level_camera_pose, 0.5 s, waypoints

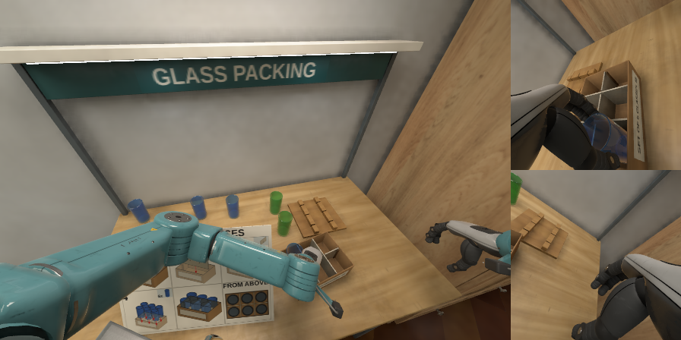R 482 457 230, 0 100 0, 11 0 99, 58, tips 15 10 124, 22 84 126, 4 83 125. L 158 589 232, 0 100 0, -51 0 -86, 56, tips 16 -11 125, 21 -82 126, 4 -82 125. Base. Camera 685, 0 63 78, 100 0 0
R620614308500600500511500599058t500500500i500500500m500500500 L539647308500600500449500414056t500500500i500500500m500500500 B500500500

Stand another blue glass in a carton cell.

R620614307 L536599309500600500438500422065t500503500i500496500m501495500
